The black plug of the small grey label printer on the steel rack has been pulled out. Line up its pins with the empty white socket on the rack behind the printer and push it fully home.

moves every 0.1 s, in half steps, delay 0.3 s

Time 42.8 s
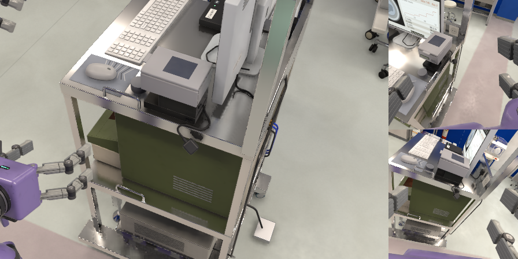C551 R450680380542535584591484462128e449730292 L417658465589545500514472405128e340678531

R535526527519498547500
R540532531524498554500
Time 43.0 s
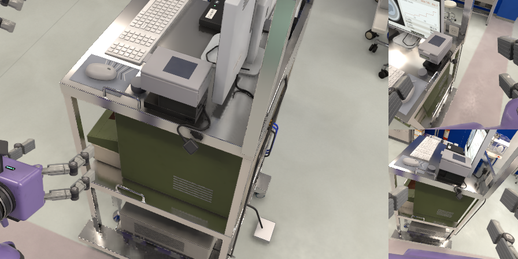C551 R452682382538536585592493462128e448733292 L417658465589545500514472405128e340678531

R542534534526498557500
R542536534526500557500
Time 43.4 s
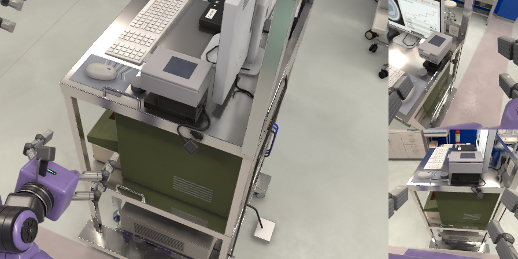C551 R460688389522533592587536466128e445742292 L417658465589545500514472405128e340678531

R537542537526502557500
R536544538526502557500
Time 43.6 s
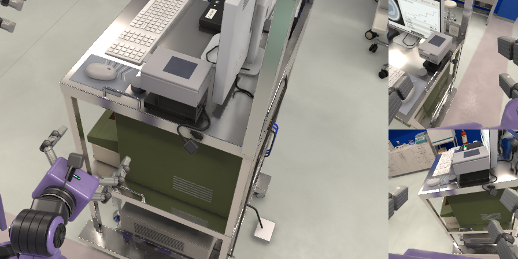C551 R465692393515529595577557470128e443747293 L417658465589545500514472405128e340678531

R534546537526502557500
R534548537526504557500
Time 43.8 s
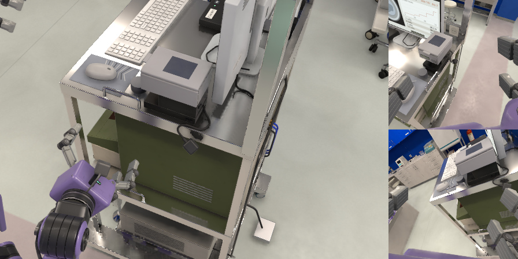C551 R469697397510522597562575477128e441752294 L417658465589545500514472405128e340678531

R533550538526504557500
R531552540526504557500
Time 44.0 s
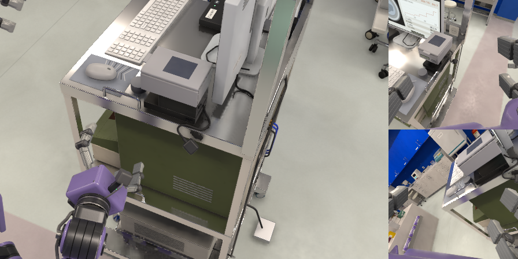C551 R473702401506514599544588484128e439758295 L417658465589546500514472405128e340678531

R530554538528504555500
R530554538528504555460
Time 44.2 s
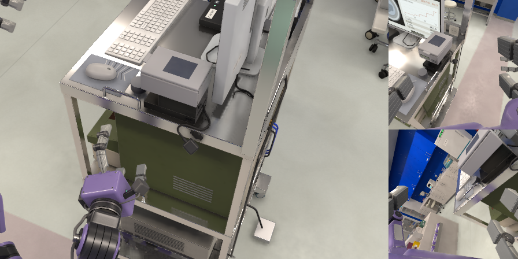C551 R477707405505506600523597493128e436763297 L417658465589546500514472405128e340678531

R531554537526504557460
R531554537526506557460
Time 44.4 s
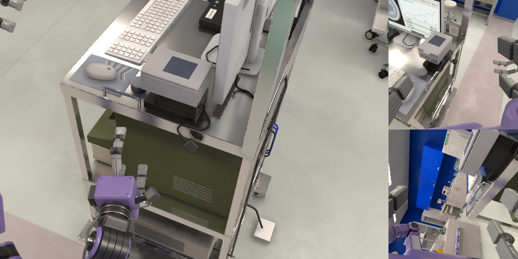C551 R480713409506496600502600504128e433769299 L417658465589546500514472405128e340678531

R533556535528506555500
R531556534528506555500
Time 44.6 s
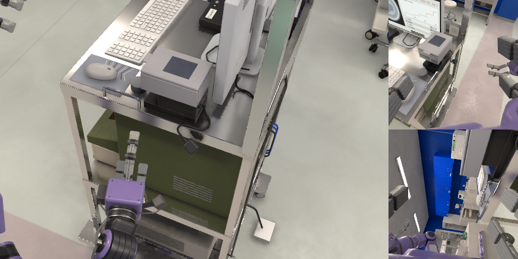C551 R483719414509487599480597514128e430775302 L417658465589546500514472405128e340678531

R531556534526504557500e476540532
R533556535525504556500e480534531
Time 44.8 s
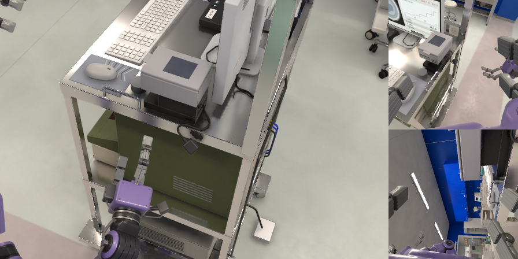C551 R487725418514479597461589525128e427780306 L417658465589546500514472405128e340678531

R533554535525506556500e486528528
R533556533525506556500
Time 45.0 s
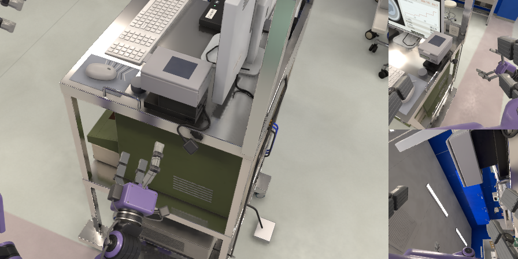C551 R490732422521473594443575534128e424785309 L417658465589546500514472405128e340678531

R531558534526504557460
R531558534526504557461
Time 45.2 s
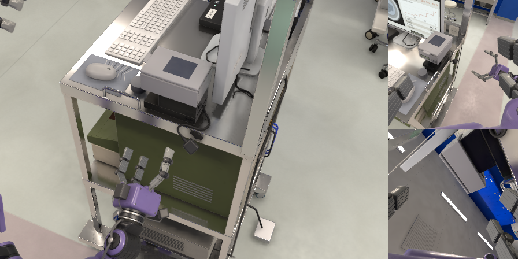C551 R494738426529469591430558542117e422789313 L417658465589545500514472405128e340678531

R531558534524506557500
R531558534524506557500
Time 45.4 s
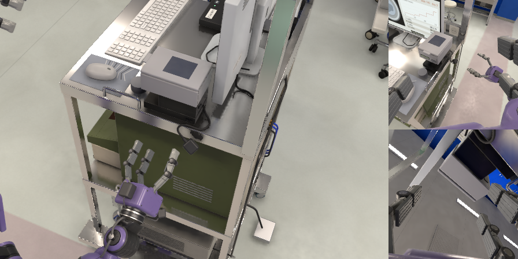C551 R498744429537467587420536548088e421792317 L417658465589545500514472405128e340678531

R528560534525504556500
R528562537525504556500
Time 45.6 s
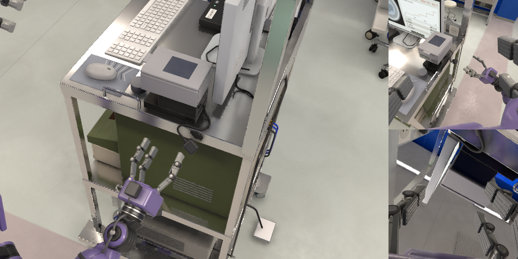C551 R501750433546468583416513552086e422793319 L417658465589545500514472405128e340678531

R526556534523506551500
R520550529520506543500
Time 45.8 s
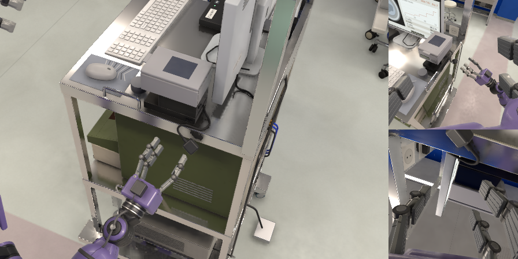C551 R504757437554471579416490554060e423794322 L417658465589545500514472405128e340678531

R515538522516504533500
R511524515511502524500
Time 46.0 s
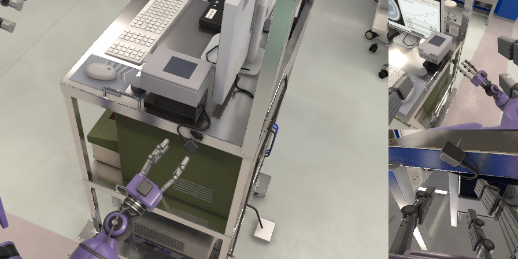C551 R507763441561475575422468553060e424795326 L417658465589545500514472405128e340678531

R506514508506500514500
hold
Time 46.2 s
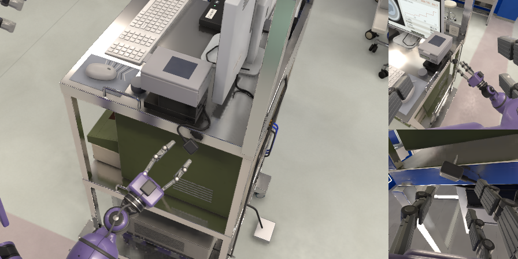C551 R509768444565478572428455552060e424797329 L417658465589546500514472405128e340678531

hold
R500500500
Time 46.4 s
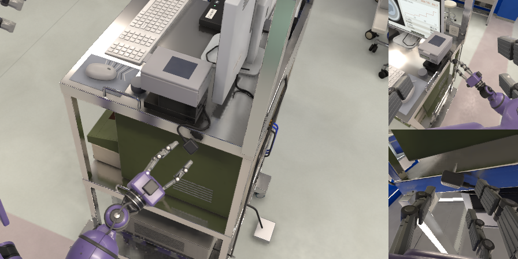C551 R509769445567480572430449551060e424798331 L417658465589545500514472405128e340678531

hold
R503500503
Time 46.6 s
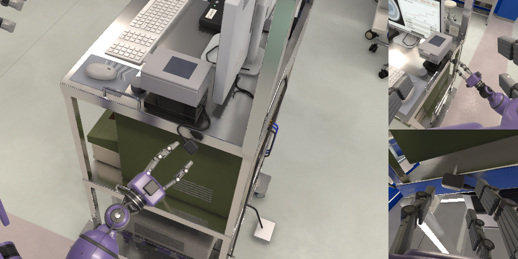C551 R510769445567480572431449551060e424798330 L417658465589545500514472405128e340678531

R510498509500494500500
R519498515501490501500
R522496520503492500500
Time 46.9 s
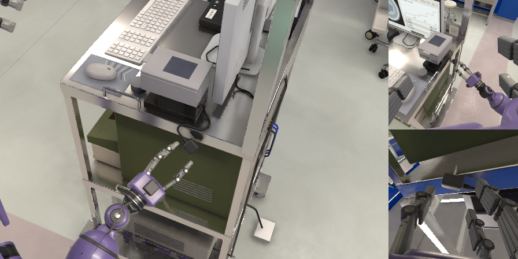C551 R510770445567480572431449551059e424798331 L417658465589545500514472405128e340678531

R522496523
R516494521
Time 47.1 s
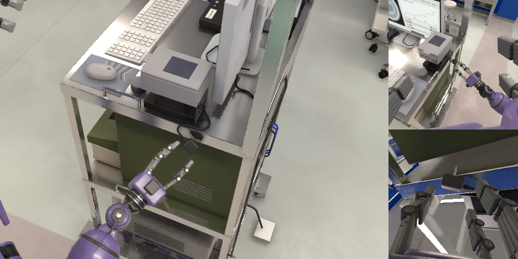C551 R511769446565480574429449548060e427796331 L417658465589545500514472405128e340678531

R512496514
R507498507
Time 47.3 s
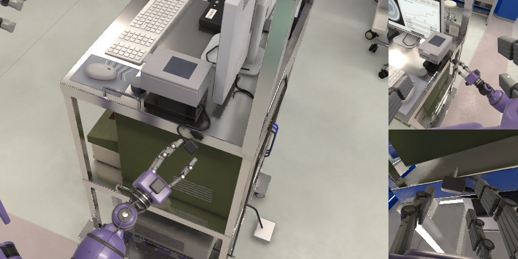C551 R514769449563479575428448546060e430797334 L417658465589545500514472405128e340678531

hold
hold
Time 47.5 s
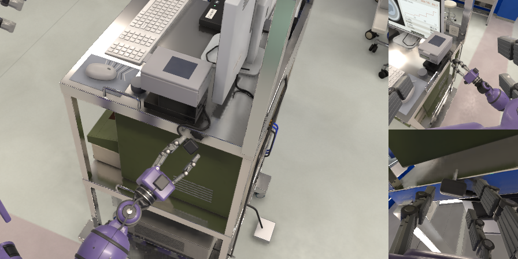C551 R515768451563479575428448546060e431796335 L417658466589545500514472405128e340678531

R499500499500500500460
R499500499500500500460
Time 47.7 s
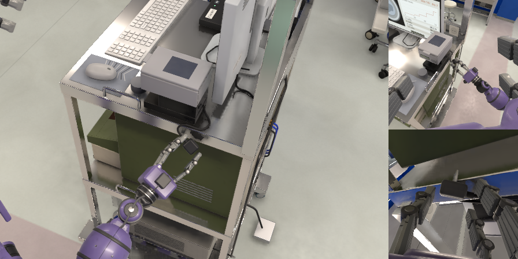C551 R516768451563479575428448546060e432796336 L417658465589545500514472405128e340678531

R500500500500500500460
hold
R500500500500500500460
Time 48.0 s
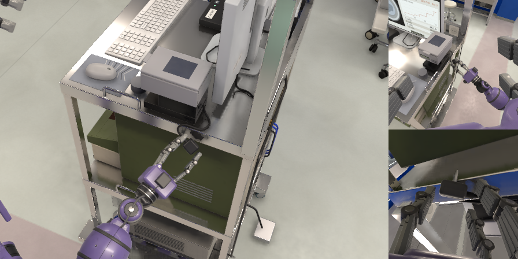C551 R516768451563479575428448546060e432796336 L417658465589545500514472405128e340678531

R499500501500498500490
R500500500500498500490
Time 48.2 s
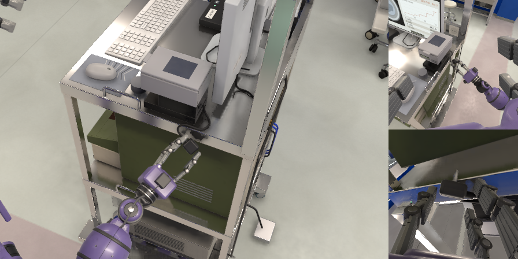C551 R516768451563480575428448546041e432796336 L417658465589545500514472405128e340678531

R500500500500500500490
hold
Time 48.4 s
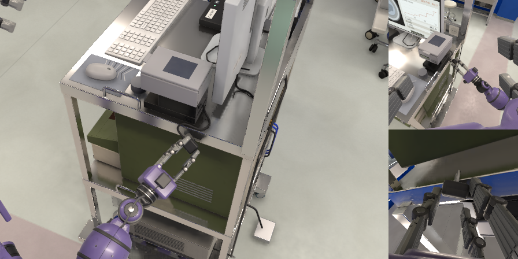C551 R516768451563479575428448546040e432796335 L417658465589545500514472405128e340678531

hold
hold
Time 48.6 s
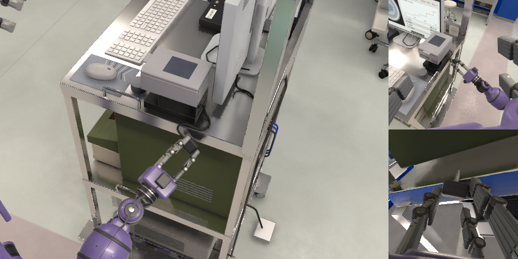C551 R516768451562480575428448546040e432796335 L417658465589545500514472405128e340678531

hold
hold
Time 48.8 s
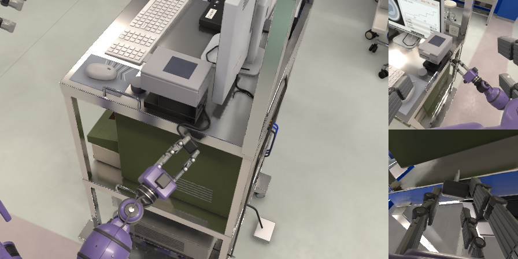C551 R516768451563480575428448546040e432796335 L417658465589545500514472405128e340678531

R500494497493500493500e519484482
R500486494484502485500e533470470
R501478490476504476500e542456460
R501474487469504466500
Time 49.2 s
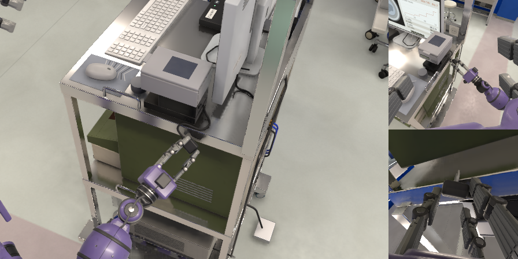C551 R516768451563480575428449546040e433795334 L417658465589545500514472405128e340678531

R498470485463504461500
R498468485460506461500
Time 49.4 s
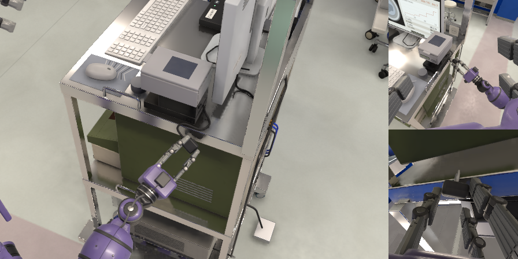C551 R516766450562481576425458551040e438790330 L417658465589545500514472405128e340678531

R499466486460506461500
R502464486461506459500
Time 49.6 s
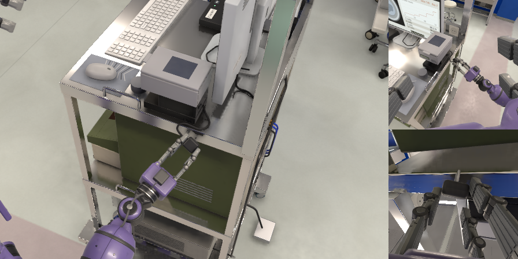C551 R516763449561482577421476556040e444783324 L417658465589545500514472405128e340678531

R505466488461506459500e554402468
R511468494460506461500
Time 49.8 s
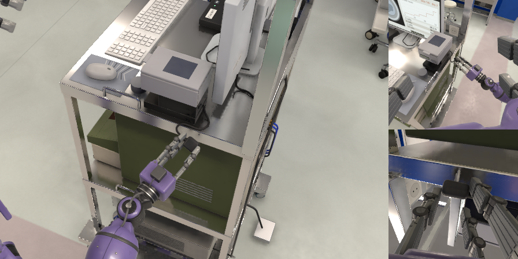C551 R516760447560485578421497561040e451773319 L417658465589545500514472405128e340678531

R521470498459508462500
R526470502459508462500
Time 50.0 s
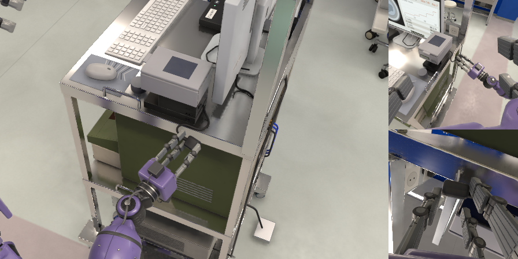C551 R516756446560487579423518561040e456763316 L417658465589545500514472405128e340678531

R527468503460508461500
R527468503460508461500
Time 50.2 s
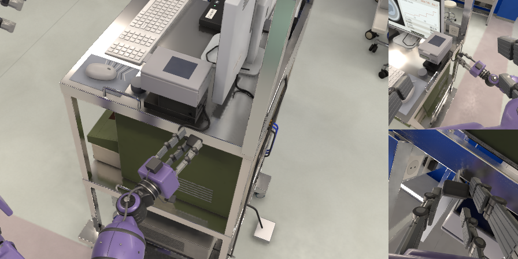C551 R518752445560490579429539559040e462752314 L417658465589545500514472405128e340678531

R528470504462508462500
R528470504462510462500
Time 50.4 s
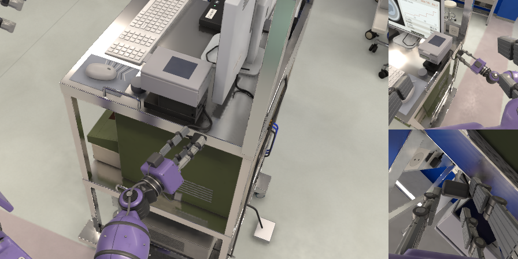C551 R521748446562493578441562552040e466743315 L417658465589545500514472405128e340678531

R527470503459510462500e522436517
R528470504459510462500e521442519
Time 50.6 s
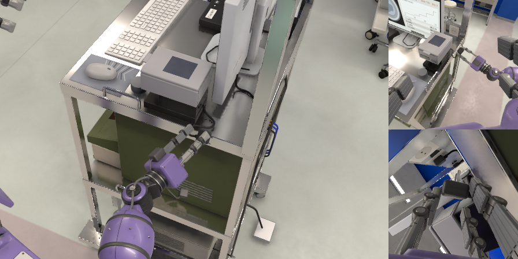C551 R524746446563495578450574545040e469735316 L417658465589545500514472405128e340678531

R537472515462510462500e523462532
R548478531465512465500
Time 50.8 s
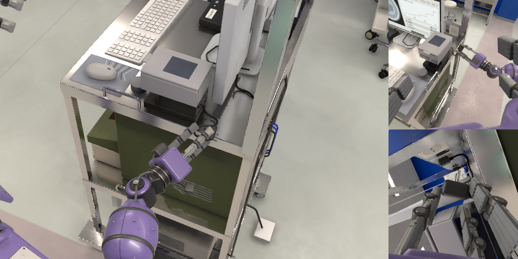C551 R527743446565497576463586535040e472728318 L417658465589545500514472405128e340678531

R560484550472514474500
R563496561480514484500
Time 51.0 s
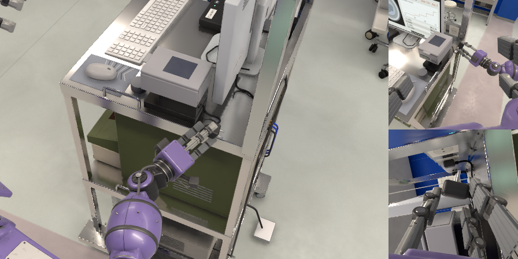C551 R530740447568500574477595521040e474724321 L417658465589546500514472405128e340678531

R556498557488512489500
R544500546491508492500
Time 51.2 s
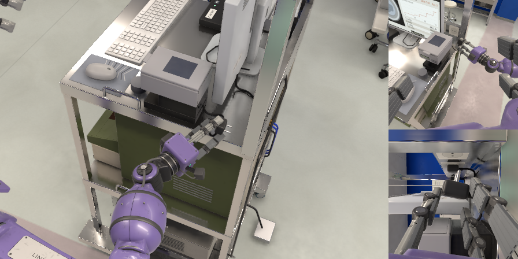C551 R536737451571500570491599510040e477724328 L417657465589545500514472405128e340678531

R533500535494506495500
R522498526497506494500
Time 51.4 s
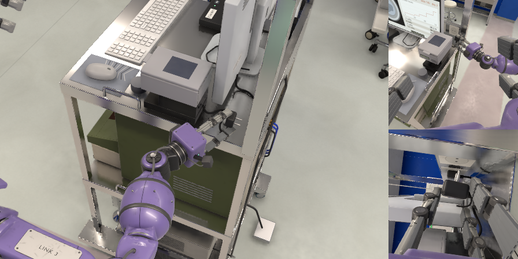C551 R543737458575501567496600503040e481726336 L417658465589546500514472405128e340678531

R512500514
hold
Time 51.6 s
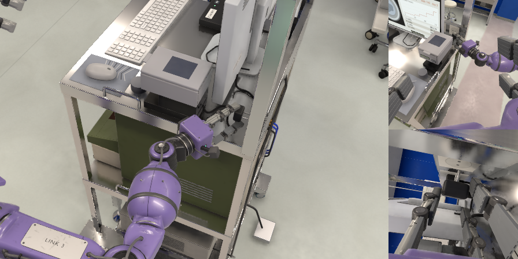C551 R548737462576501565499600500040e482727342 L417658465589546500514472405128e340678531

hold
hold
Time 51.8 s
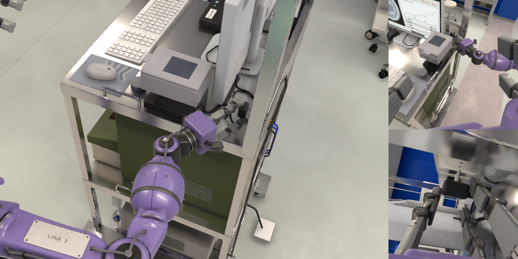C551 R550737464578500563501600499040e483728344 L417658465589545500514472405128e340678531

R509502502494502503500e505484507
R519504503489504506500e506474514
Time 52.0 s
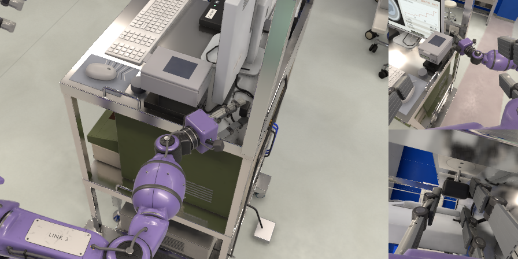C551 R550737465578500563501600499040e483728344 L417658465589546500514472405128e340678531

R521502501e505482510
R515500498
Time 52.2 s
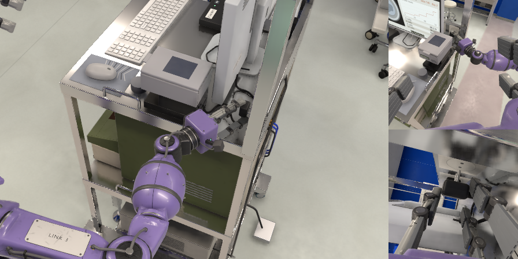C551 R550737465578501563501600498040e483726345 L417658465589545500514472405128e340678531

R513502495
R513498495500502500500
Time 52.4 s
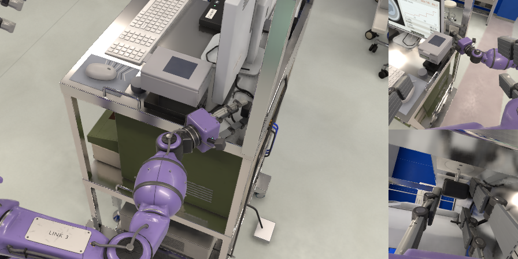C551 R553737465579505561498600494040e484724346 L417657465589545500514472405128e340678531

R513500495
R514500494
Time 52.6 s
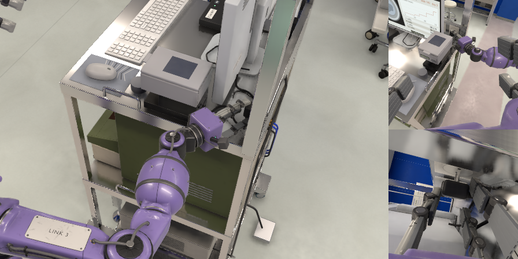C551 R554737465579505562498600494040e484724346 L417658465589546500514472405128e340678531

R506502497
R501502499
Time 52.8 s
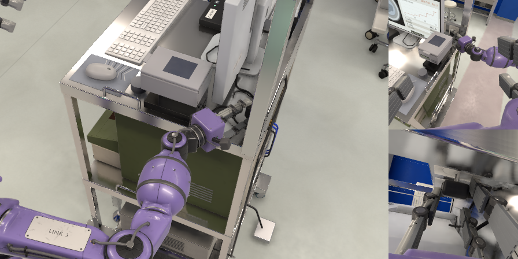C551 R555737465578506562498600493040e484724346 L417657466589545500514472405128e340678531

R500502500
hold
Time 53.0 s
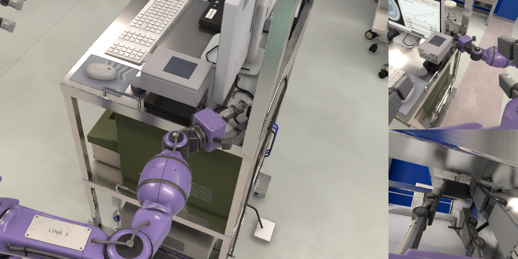C551 R556737464579506562498600494040e484724346 L417658466589545500514472405128e340678531

hold
hold
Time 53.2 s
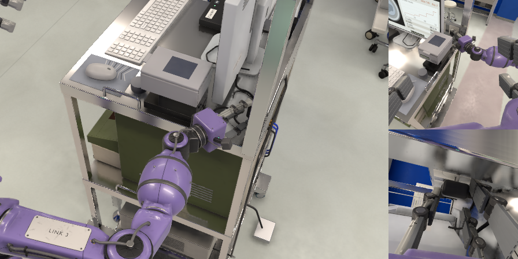C551 R556737464579506561498600494040e484724346 L417658465589545500514472405128e340678531

R500500500500500500514
hold
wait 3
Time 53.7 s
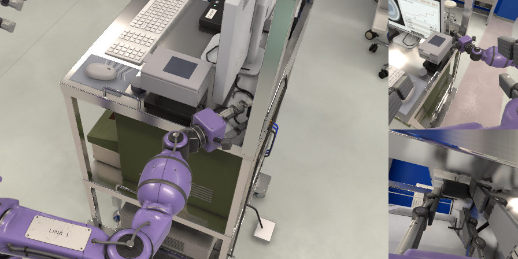C551 R556737464579505561498600494040e484724346 L417658465589545500514472405128e340678531

R500500500
hold
